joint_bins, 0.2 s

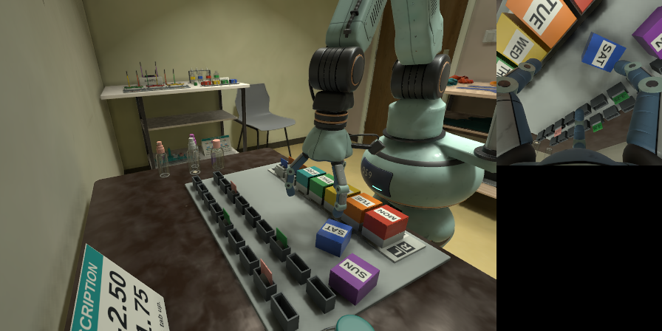R joints -30 23 116 -7 34 4, 369 221 98, 2 0 -100, 85 53 1, 114, tips 0 -68 147, 55 32 147, -55 32 147. Torso joints 287. Base. Camera 607 656 376, -17 -90 -40, -98 19 -3

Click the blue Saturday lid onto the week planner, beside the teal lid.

115 141 105 129 141 122 200 128 129 128 128 128 128 128 128 128 128 128 128 128
